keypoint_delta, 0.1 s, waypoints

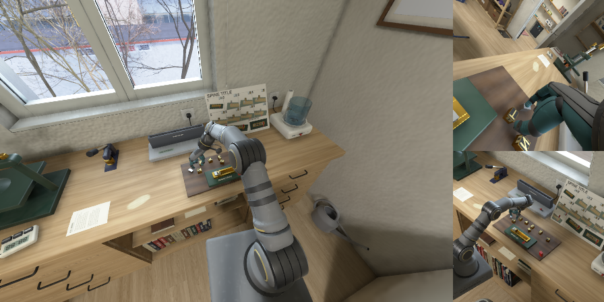R -148 620 485, 0 100 0, -89 0 -45, 19, tips 13 17 104, 13 62 105, 5 36 62. Camera 683, 0 72 69, 100 0 0

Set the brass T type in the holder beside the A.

R503514495504500502496500499t499499500i500499500m500500499
